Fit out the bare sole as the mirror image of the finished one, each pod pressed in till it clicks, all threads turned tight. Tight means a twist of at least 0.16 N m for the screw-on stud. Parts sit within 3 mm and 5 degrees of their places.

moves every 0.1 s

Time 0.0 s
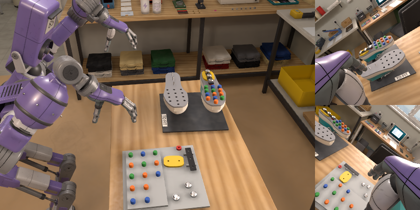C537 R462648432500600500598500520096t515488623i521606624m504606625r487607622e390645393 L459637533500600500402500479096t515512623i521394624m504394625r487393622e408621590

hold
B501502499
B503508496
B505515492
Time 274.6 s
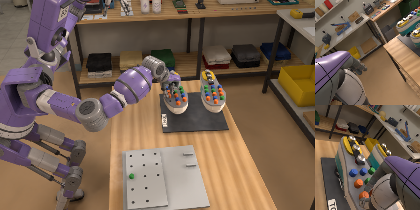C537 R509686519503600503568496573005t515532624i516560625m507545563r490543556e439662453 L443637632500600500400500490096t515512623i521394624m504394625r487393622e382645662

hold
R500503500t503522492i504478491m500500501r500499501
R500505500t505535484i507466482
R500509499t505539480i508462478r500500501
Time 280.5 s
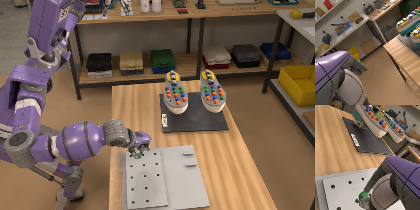C537 R480704450502600502568497574005t515532624i516560625m506544565r490541557e393667418 L443637631500600500400500490096t515512623i521394624m504394625r487393622e382645662

R520479540
R520479542
R520480541e532499514
R520480540
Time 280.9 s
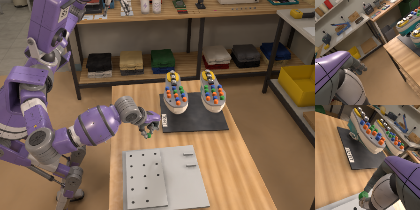C537 R489695468502600502568497574005t515532624i516560625m506544563r490542556e407669423 L443637631500600500400500490096t515512623i521394624m504394625r487393622e382645662

R520479540
R520479542
R520479541
R520479541
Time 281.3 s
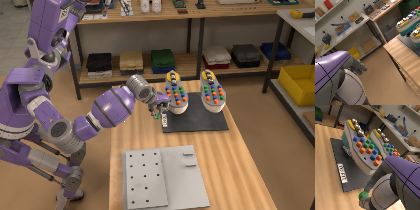C537 R498686486502600502568497574005t515532624i516560625m506544563r490542556e423667433 L443637631500600500400500490096t515512623i521394624m504394625r487393622e382645662

R520481541
R520484542
R520488541e524490531
R517497534e517493525
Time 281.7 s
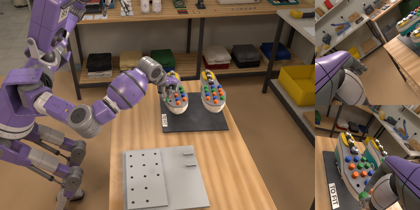C537 R507679504502600502568497574005t515532624i516560625m506544563r490542556e436662447 L443637632500600500400500490096t515512623i521394624m504394625r487393622e382645662

R513505527e512499519
R507506515e507500510
R502503504e501502502
R500500499e499502499
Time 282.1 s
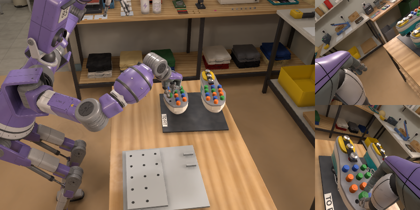C537 R510680511502600502568497574005t515532624i516560625m506544563r490542556e439662452 L443637632500600500400500490096t515512623i521394624m504394625r487393622e382645662

Re499501499
R500501500
hold
R500503500
